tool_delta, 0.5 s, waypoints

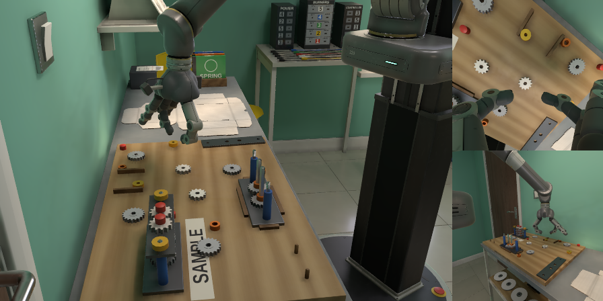R -123 437 998, -7 100 -4, -63 -1 78, 49, tips 0 -37 159, 30 123 159, 0 35 161, -30 125 157. Base. Camera 555, 0 43 90, 100 0 0

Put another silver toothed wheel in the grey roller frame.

R541642571499508523501t500500501i500502498m500500501r500500500 B500500500
